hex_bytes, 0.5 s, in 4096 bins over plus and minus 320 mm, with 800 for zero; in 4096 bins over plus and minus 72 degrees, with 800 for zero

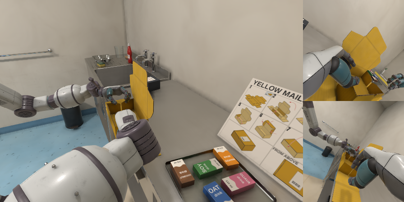R -101 401 501, -9 87 48, -23 -49 84, 35, tips 21 30 153, 30 86 154, 5 86 154. L -183 436 849, 39 20 -90, -92 16 -37, 41, tips 23 -28 153, 30 -90 154, 7 -89 154. Base. Camera 523, -1 46 89, 100 2 0

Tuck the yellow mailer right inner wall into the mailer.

80D6948B079181181BB538008008008008008008008008008008008008008008008B87F080F7FD8008008007FE7F87FD800800800
